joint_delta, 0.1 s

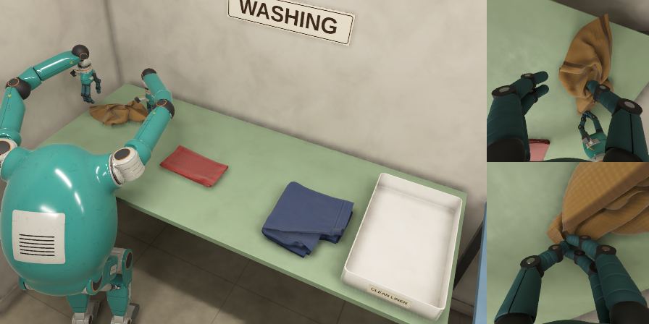R joints 123 46 -83 49 99 -90 0, 686 -185 20, 0 1 -100, 87 49 0, 0, tips 0 -5 146, 12 6 147, -12 0 147. L joints 135 45 -76 64 -80 98 37, 633 76 160, 10 -3 -99, 97 -22 10, 60, tips 0 39 146, 12 -38 146, -12 -38 147. Torso joints 316. Base. Camera -1079 -701 1297, 75 2 -66, 6 -100 3

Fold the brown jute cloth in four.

R505501502499500493500500t500517491i500486494m500489494 L500500500500500500500501t500500500i500499500m500500500 B500500500
